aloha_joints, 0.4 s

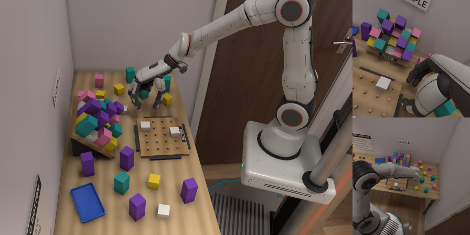R joints 18 15 118 49 36 -85, 608 -42 76, -4 18 -98, 97 24 1, 46, tips 21 33 176, 34 100 178, 9 100 178, -14 57 94, -31 55 85. Torso joints 457. Base. Camera 381 932 892, 8 -75 -66, -97 -20 12
[0.312, 0.255, 2.067, 0.864, 0.629, -1.487, 0.34, 0.021, 0.033, 0.176, 0.034, 0.100, 0.178, 0.009, 0.100, 0.178, -0.014, 0.057, 0.094, -0.031, 0.055, 0.085, 0.457, 0.000, 0.000, 0.000]

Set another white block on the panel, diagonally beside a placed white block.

[0.257, 0.447, 1.828, 0.829, 0.552, -1.302, 0.34, 0.021, 0.032, 0.177, 0.034, 0.100, 0.178, 0.009, 0.100, 0.178, -0.014, 0.057, 0.094, -0.030, 0.055, 0.085, 0.457, 0.000, 0.000, 0.000]
